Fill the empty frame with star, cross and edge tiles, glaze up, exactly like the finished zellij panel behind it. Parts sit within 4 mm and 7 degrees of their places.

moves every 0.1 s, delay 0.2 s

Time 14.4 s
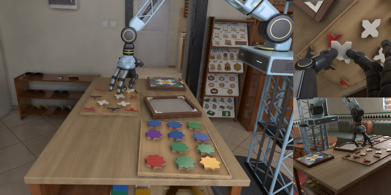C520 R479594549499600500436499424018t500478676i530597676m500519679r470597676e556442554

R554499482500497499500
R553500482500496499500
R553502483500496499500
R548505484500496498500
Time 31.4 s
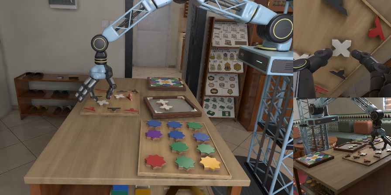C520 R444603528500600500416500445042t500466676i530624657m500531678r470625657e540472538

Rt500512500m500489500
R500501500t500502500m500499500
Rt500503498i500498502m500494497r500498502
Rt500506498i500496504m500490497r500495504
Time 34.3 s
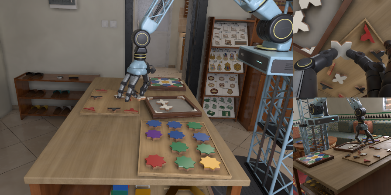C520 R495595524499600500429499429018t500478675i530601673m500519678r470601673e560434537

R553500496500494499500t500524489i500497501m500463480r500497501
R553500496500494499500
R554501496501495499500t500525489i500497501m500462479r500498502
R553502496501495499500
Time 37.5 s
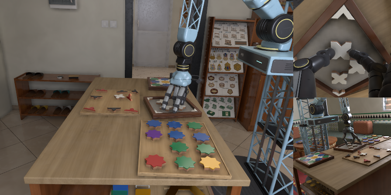C520 R546606520500600500445500417036t500469675i530615664m500529678r470617663e569425527

hold
R500500500
R500498500
R500494500
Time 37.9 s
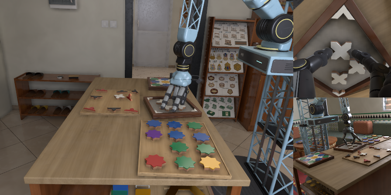C520 R546606520500600500445500417044t500465676i530625657m500532678r470624657e569425527

R499491501
R495488502500501500500
R489486505500503500500
R478487509500505500500
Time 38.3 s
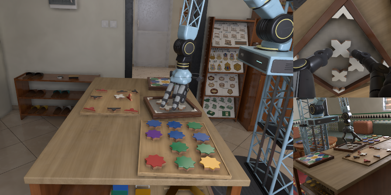C520 R546603520500600500445500417043t500465676i530625657m500532678r470624657e571423528

R468490513500508500500
R458495518500509500500
R453498520500509500500
R451500521500509500500
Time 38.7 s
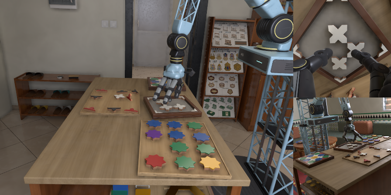C520 R535597524500600500438500422043t500465676i530625657m500532678r470624657e573420533

R451501521500509500500
R451502520500509501500
R451502520500509501500
R451502521500509501500
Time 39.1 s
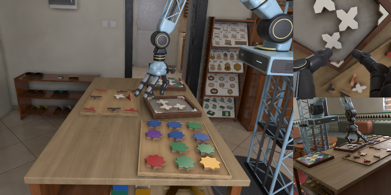C520 R515597533501600500428501430043t500465676i530625657m500532678r470624657e568426541

R451502521500509501500
R451502520500510501500
R451502520500509501500
R451503521500509501500
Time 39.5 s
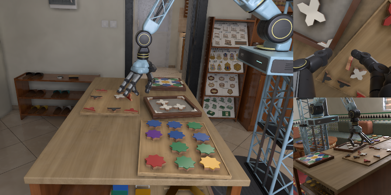C520 R494597542501600500419500441043t500465676i530625657m500532678r470624657e561434546

R451505521500509501500
R456508519500509501500
R462512516500509501500
R473514511500507501500
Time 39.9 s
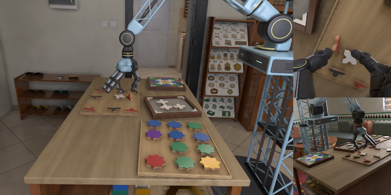C520 R474598550501600500412501452043t500465676i530625657m500532678r470624657e554445550

R483514507500504501500
R493510503
hold
hold
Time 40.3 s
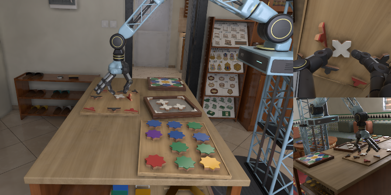C520 R464603554501600500408501460043t500465676i530625657m500532678r470624657e548456551

hold
hold
R500506500t500501500m500498500
R501509500t500505500m500494500
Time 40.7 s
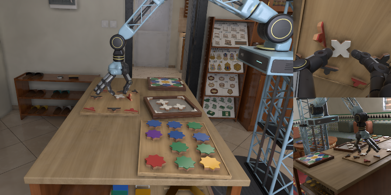C520 R463604554500600500408500460043t500465676i530625657m500532678r470624657e547456551

R501509500500501500500t500508500m500491500
R501505500t500511500m500489500
Rt500512500m500489500
Rt500510500m500494500
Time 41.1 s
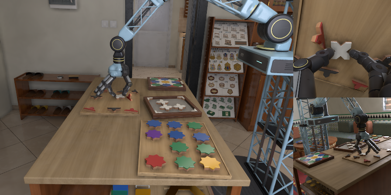C520 R464606554500600500408500461032t500471676i530625657m500525678r470624657e547458551

Rt500505500m500494500
Rt500501500m500497499
Rt500509496i500496503m500483493r500498501
Rt500517493i500493506m500472487r500495505
R500502500t500519492i500493506m500469485r500493506
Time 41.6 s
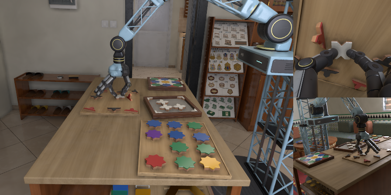C520 R464606554500600500408500461018t500478676i530625657m500520679r470624657e547458551

Ri500492506m500470485r500492506
R500501500t500518492i500492506m500471486r500492506
R500500500i500492506r500492506
R500499500t500517493i500492505m500472487r500492505
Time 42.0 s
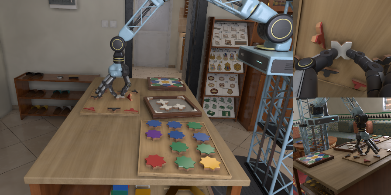C520 R464606554500600500408500461018t500478676i530616664m500519679r470615664e547458551

R500497500i500492505r500492505
R500493500i500492505r500492505
R501489500i500492505r500492505
R506486499500498500500i500492504
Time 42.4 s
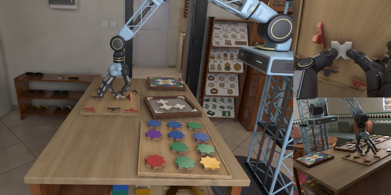C520 R464605554500600500408500461018t500478676i530606671m500519679r470606671e547457551

R512484497500496500500
R524485495500494500500
R535487493500492500500i500497501
R545492490500490499500
